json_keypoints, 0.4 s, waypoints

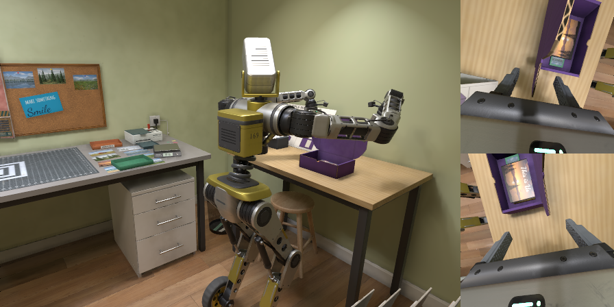R 550 -243 208, 1 36 -93, 100 -3 0, 110. L 585 82 179, -1 -36 -93, -100 3 0, 70. Base. Camera -828 -871 531, 61 74 -29, 78 -63 1
{"right": {"points": [548.4, -286.0, 319.9, 484.8, -240.5, 208.1, 614.7, -244.6, 208.0]}, "left": {"points": [586.5, 125.1, 290.9, 539.8, 83.7, 178.9, 630.0, 81.1, 178.6]}, "base": [0.0, 0.0, 0.000]}

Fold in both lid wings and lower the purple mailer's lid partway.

{"right": {"points": [573.7, -247.5, 296.2, 510.3, -203.0, 183.8, 640.3, -207.3, 184.0]}, "left": {"points": [586.8, 125.7, 290.8, 540.2, 84.2, 178.9, 630.3, 81.6, 178.6]}}
